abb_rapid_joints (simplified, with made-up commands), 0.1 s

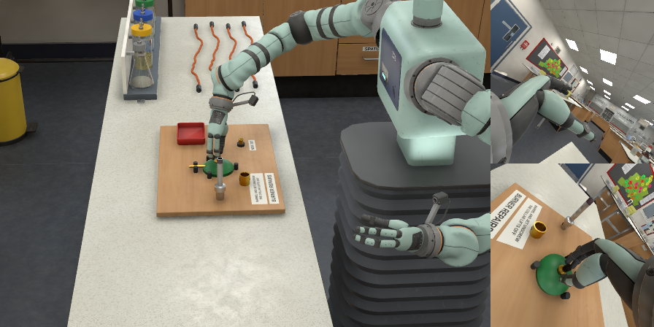R joints 45 57 -58 94 99 -52 -15, 467 -193 66, -1 -2 -100, 44 90 -2, 21, tips 13 23 105, 20 56 106, 6 56 105. L joints -54 28 30 129 37 26 77, 233 484 292, 92 -37 11, -32 -90 -30, 81, tips 13 10 103, 18 -89 104, 3 -89 105. Torso joints 325. Base. Camera 556 1698 1145, -7 -86 -51, -100 8 1
T_ROB_R: MoveAbsJ [44.9,57.4,-57.8,94.5,98.6,-52.4,-15.2], v10, fine, tool0;
T_ROB_R: g_MoveTo 20.7;
T_ROB_R: Set_thumb [12.5,22.8,104.8];
T_ROB_R: Set_index [20.2,55.7,105.5];
T_ROB_R: Set_middle [5.7,56.3,105.4];
T_ROB_L: MoveAbsJ [-54.4,28.4,29.7,129.2,37.2,25.5,77.3], v10, fine, tool0;
T_ROB_L: g_MoveTo 80.6;
T_ROB_L: Set_thumb [12.7,10.3,103.3];
T_ROB_L: Set_index [17.8,-89.0,104.3];
T_ROB_L: Set_middle [3.4,-89.5,105.3];
Set_torso [324.7];
Set_base [0.0,0.0,0.0];

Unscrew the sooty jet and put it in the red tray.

T_ROB_R: MoveAbsJ [41.4,58.4,-57.3,104.4,67.7,-51.3,30.8], v400, fine, tool0;
T_ROB_R: g_MoveTo 20.6;
T_ROB_R: Set_thumb [12.2,22.9,104.3];
T_ROB_R: Set_index [20.2,55.3,105.5];
T_ROB_R: Set_middle [5.8,56.5,105.3];
T_ROB_L: MoveAbsJ [-54.4,28.4,29.7,129.2,37.3,25.5,77.3], v10, fine, tool0;
Set_base [0.0,-0.1,0.0];
